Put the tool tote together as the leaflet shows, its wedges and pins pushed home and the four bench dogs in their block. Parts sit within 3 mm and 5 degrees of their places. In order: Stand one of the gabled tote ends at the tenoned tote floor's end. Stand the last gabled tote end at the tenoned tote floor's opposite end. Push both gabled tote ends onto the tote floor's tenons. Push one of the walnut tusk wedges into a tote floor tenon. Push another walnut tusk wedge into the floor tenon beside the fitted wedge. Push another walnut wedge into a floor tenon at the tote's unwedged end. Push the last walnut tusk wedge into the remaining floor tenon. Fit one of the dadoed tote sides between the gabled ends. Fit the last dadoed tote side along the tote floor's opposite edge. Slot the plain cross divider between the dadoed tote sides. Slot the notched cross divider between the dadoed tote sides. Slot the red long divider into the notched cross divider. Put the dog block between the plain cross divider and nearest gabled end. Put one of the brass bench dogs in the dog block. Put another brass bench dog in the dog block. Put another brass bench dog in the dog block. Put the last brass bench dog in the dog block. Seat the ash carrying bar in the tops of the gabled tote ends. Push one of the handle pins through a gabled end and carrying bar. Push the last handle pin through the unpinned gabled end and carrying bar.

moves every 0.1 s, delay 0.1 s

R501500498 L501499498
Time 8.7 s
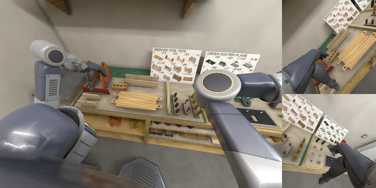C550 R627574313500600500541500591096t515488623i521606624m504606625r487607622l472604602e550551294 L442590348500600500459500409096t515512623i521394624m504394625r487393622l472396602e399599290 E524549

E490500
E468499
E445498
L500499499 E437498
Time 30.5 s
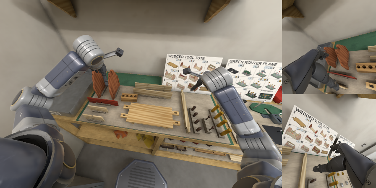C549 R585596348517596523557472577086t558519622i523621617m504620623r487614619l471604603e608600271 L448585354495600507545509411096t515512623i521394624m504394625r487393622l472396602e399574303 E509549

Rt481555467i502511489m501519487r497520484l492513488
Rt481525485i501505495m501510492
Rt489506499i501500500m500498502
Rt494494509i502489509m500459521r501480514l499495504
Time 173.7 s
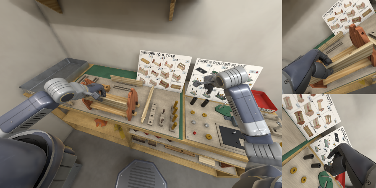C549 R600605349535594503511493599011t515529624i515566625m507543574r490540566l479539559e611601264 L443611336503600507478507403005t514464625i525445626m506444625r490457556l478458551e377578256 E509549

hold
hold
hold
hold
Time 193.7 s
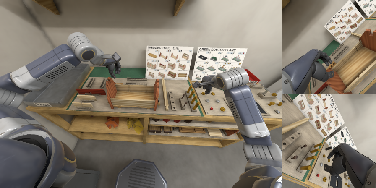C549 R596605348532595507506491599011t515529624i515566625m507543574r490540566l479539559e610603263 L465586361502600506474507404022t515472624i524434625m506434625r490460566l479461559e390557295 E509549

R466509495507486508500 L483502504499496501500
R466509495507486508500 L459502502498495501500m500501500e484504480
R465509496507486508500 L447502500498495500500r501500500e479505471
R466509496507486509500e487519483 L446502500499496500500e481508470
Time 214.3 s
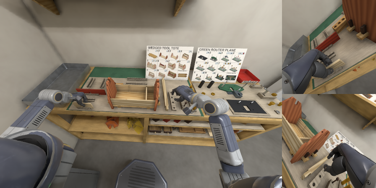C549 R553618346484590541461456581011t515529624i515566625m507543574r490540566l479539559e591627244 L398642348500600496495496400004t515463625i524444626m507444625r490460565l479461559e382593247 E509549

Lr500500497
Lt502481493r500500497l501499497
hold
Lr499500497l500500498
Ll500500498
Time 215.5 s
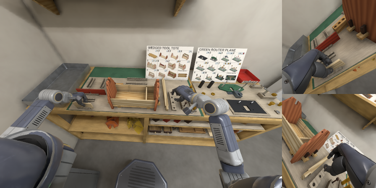C549 R553618346484590541461456581011t515529624i515566625m507543574r490540566l479539559e591627244 L398642348500600496495496400003t515462625i524444626m506444625r490459557l479459552e382593247 E509549

L501459499e490476504
L501451498
L502447499
L503446500
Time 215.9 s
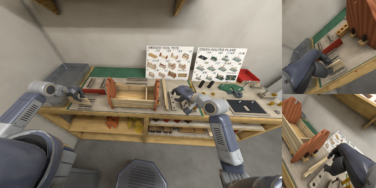C549 R553618346484590541461456581011t515529624i515566625m507543574r490540566l479539559e591627244 L398626348500600497495497400003t514462625i524444626m506444625r490458556l478459551e379585248 E509549

L510448502499504501500e493468515
L519451504498509503500e495466522
L528459507497513504500e499469530
L534466509496516504500e502472534
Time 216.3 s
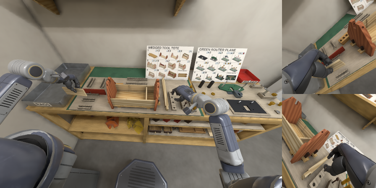C549 R553618347484590541461456581011t515529624i515566625m507543574r490540566l479539559e592627244 L402603349497600495489495401003t514462625i524444626m506444625r490458556l478459551e376572255 E509549

L537471510496517505500
L537474509496517505500
L537475509496517505500
L537477508496518505500e514478536
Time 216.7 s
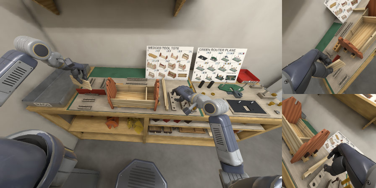C549 R553618346484590541461456581011t515529624i515566625m507543574r490540566l479539559e591627243 L417591354488599491465487407003t514462625i524444626m506444625r490458556l478459551e378561270 E509549

L536481507497518505500e516480534
L535486505497517505500e516485530
L535491504497517505500e518488530
L535495503497517505500e518493528
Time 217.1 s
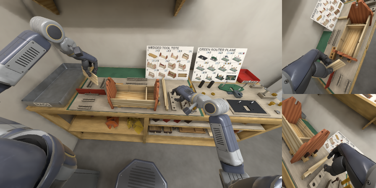C549 R553618346484590541461456581011t515529624i515566625m507543574r490540566l479539559e591627244 L432582357478597490443479421003t514462625i524444626m506444625r490458556l478459551e384552284 E509549

L534497502497517505500e521498530
L534498502497517505500e523500530
L534499502497517505500e525502530
L534500501496518505500e526498527
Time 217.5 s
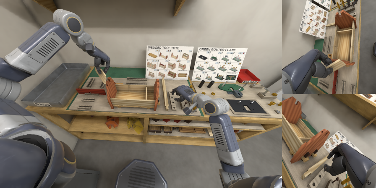C549 R553618346484590541461456581011t515529624i515566625m507543574r490540566l479539559e591626244 L447580359468594492426470439003t514462625i524444626m506443625r490458556l478459551e393550297 E509549

L534504500496518505500e525492522
L533510500497517505500
L532520499497517505500
L532528498497517504500
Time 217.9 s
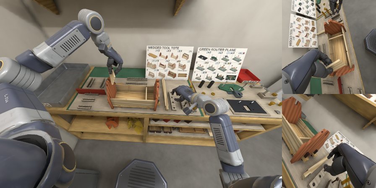C549 R553618346484590541461456581011t515529624i515566625m507543574r490540566l479539559e591627243 L462583360459591497416461463003t514462625i524444626m506443625r490458556l478459551e404549307 E509549

L532535497497517504500e523513517
L531539497497517505500
L528540497498515504500
L523539497498513503500t504481493i498510496r499499499
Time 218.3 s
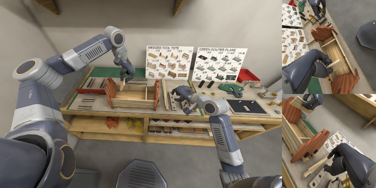C549 R553618346484590541461456581011t515529624i515566625m507543574r490540566l479539559e591627243 L475598360452588504413453488003t514462625i524444626m506443625r490458556l478459551e415554315 E509549

L513533498499508502500
L504524498
L499513498
hold
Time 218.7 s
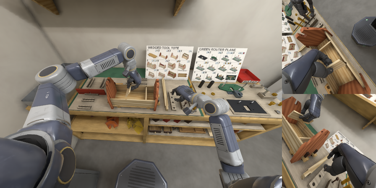C549 R553618346484590541461456581011t515529624i515566625m507543574r490540566l479539559e591627243 L482612360450586508413450500003t515462625i524445626m506444625r490457556l478458551e420562318 E509549

hold
hold
L500501499501499500500
L500503499502498501500
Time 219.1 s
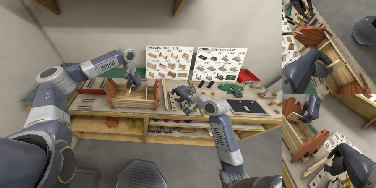C549 R553618346484590541461456581011t515529624i515566625m507543574r490540566l479539559e591627243 L481614360450586508413450499003t515462625i524445626m506444625r490457556l478458551e420563318 E509549

L499503499
L499503499
L500503499
L500502499
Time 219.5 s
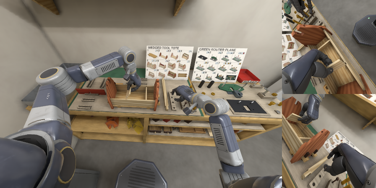C549 R553618346484590541461456581011t515529624i515566625m507543574r490540566l479539559e591627243 L481615360449586508414450497003t515462625i524445626m506444625r490457556l478458551e419564318 E509549

L500501498
hold
L500499497500499500500
L499499497
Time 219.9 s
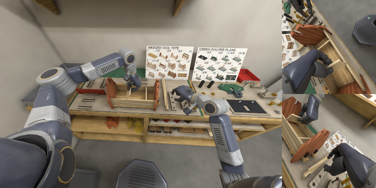C549 R553618346484590541461456581011t515529624i515566625m507543574r490540566l479539559e591627243 L481616360449586508414450497003t515462625i524445626m506444625r490457556l478458551e419564318 E509549

L499500498498500500500
L500501500497500500500
L501501501496500500500
L500501500496500500500
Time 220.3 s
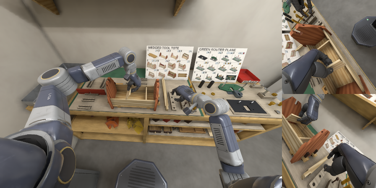C549 R553618346484590541461456581011t515529624i515566625m507543574r490540566l479539559e591627243 L481616359449586505414449498003t515462625i524445626m506444625r490457556l478458551e420564318 E509549

L501501500498501500500
L501500499500501499500
L497499499500501492500
L492498500500500484500
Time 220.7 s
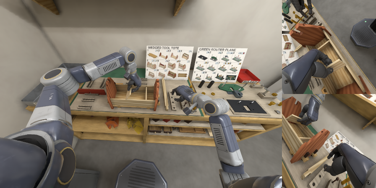C549 R553618346484590541461456581011t515529624i515566625m507543574r490540566l479539559e591627243 L482617360451587503413451501003t515462625i524445626m506444625r490457556l478458551e421565319 E509549

L489498500500500481500
L488499499499500480500
L489499500499500480500
L490500500499500482500e481520482
